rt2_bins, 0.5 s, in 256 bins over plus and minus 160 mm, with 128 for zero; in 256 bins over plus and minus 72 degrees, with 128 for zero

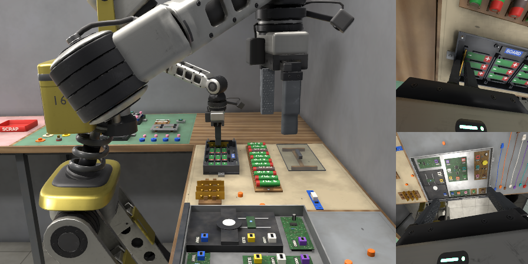R 330 -399 315, 0 0 -100, 0 -100 0, 110. L 332 381 33, 1 1 -100, -13 -99 -1, 11. Base. Camera 177 -937 449, 6 96 -27, 100 -7 -3

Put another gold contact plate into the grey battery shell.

0 128 128 128 128 128 128 0 127 126 141 127 129 128 232 128 128 128
